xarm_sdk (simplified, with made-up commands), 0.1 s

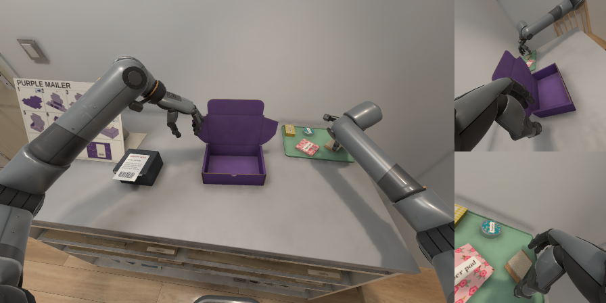R 695 -425 907, 5 -6 -100, 85 -53 7, 79, tips 17 0 124, 28 95 125, 6 96 125, -17 95 121. L 563 157 1032, 0 0 -100, -37 93 0, 40, tips 17 -18 124, 26 -74 125, 6 -75 125, -15 -75 121. Base. Camera 131 4 1385, 70 4 -71, 5 -100 0
right.set_servo_cartesian([695.1, -424.9, 906.9, 176.0, 1.4, 58.1])
right.set_gripper_position(699)
right.move_thumb(17.3, 0.0, 124.1)
right.move_index(28.0, 94.8, 124.9)
right.move_middle(5.6, 96.1, 124.9)
right.move_ring(-16.9, 95.4, 121.3)
left.set_servo_cartesian([563.0, 157.5, 1031.6, -179.9, -0.1, -158.4])
left.set_gripper_position(354)
left.move_thumb(16.9, -18.2, 123.9)
left.move_index(26.0, -74.5, 125.0)
left.move_middle(5.6, -75.1, 124.7)
left.move_ring(-15.1, -75.2, 121.1)
base.move(0.0, 0.0, 0.0)

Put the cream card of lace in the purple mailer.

right.set_servo_cartesian([695.3, -424.7, 908.7, 176.7, 1.2, 67.1])
right.set_gripper_position(583)
right.move_thumb(17.3, 11.0, 125.1)
right.move_index(28.0, 87.8, 125.9)
right.move_middle(5.6, 93.1, 124.9)
right.move_ring(-17.2, 94.9, 121.3)
left.set_servo_cartesian([562.9, 157.5, 1031.6, -179.9, -0.1, -158.4])
left.set_gripper_position(353)
left.move_thumb(17.0, -18.7, 123.9)
left.move_index(26.4, -74.4, 124.9)
left.move_middle(5.6, -74.6, 124.6)
left.move_ring(-15.4, -74.9, 121.1)
